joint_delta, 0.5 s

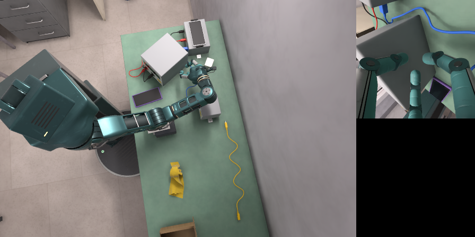R joints -70 40 67 72 -86 143, 57 525 102, -68 -3 -73, 50 -75 -44, 28, tips 0 -23 152, 19 11 152, -19 11 152. Torso joints 598. Base. Camera 386 168 1253, -14 13 -98, 68 74 0

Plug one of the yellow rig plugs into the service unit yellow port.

R556494579528426556502t500500500i501500500m499500500 B500500500
